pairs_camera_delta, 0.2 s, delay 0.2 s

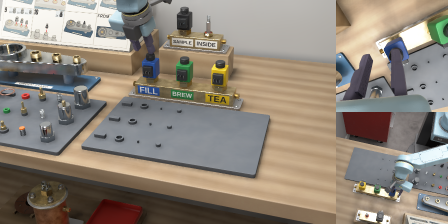R -45 -152 1046, 23 65 72, 84 25 -49, 31. Camera 496, -3 -87 -49

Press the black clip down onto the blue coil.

position x=+1 y=+15 z=+8 rotation rx=-0.3 ry=-0.1 rz=+0.2
